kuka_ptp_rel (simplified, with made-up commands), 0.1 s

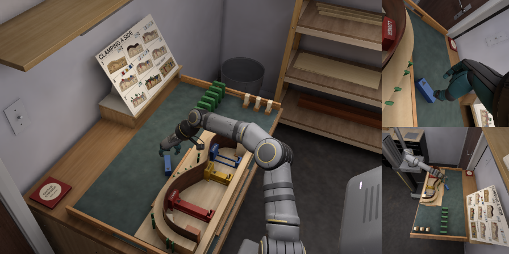R joints 71 59 54 70 -13 47 -79, 543 -283 122, 13 -16 -98, 78 63 0, 24, tips 13 14 104, 12 64 106, 6 36 62. Torso joints 590. Base. Camera 90 465 1105, 31 -65 -69, -90 -44 1

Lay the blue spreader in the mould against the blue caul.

PTP_REL {A1 -1.09, A2 1.63, A3 -0.87, A4 -1.66, A5 -0.11, A6 -0.38, A7 0.47}
